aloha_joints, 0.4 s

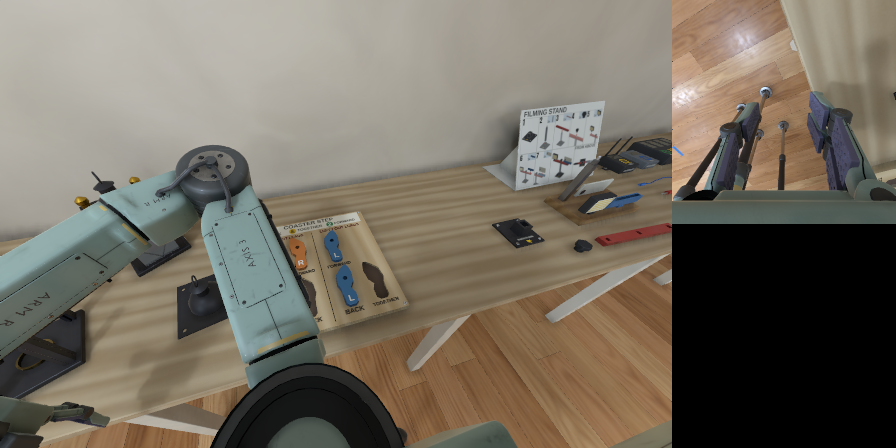R joints -6 106 -85 126 -74 84 66, 346 362 91, -1 0 -100, 91 -41 -1, 57. Torso joints 599. Base. Camera 235 -22 571, 68 -19 -71, -27 -96 0
[-0.113, 1.856, -1.482, 2.196, -1.283, 1.471, 1.157, 0.47, 0.599, 0.000, 0.000, 0.000]

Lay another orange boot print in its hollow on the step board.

[-0.115, 1.857, -1.483, 2.195, -1.283, 1.471, 1.157, 0.47, 0.599, 0.001, 0.016, 0.000]
